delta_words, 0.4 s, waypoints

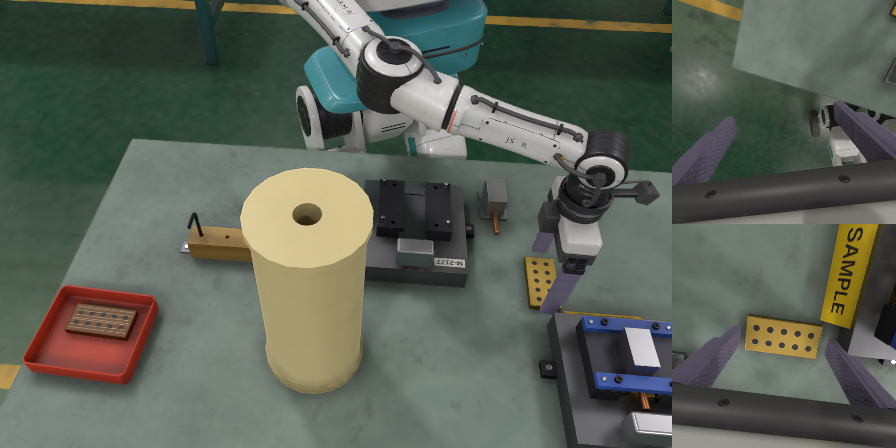R 343 760 536, 0 100 0, -12 0 -99, 112. L 606 497 810, 0 100 0, -94 0 -34, 128. Base. Camera 790, 0 76 65, 100 0 0

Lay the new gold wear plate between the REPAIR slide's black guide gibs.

R right 1 down 14 tipaway 0 L right 0 B500500500
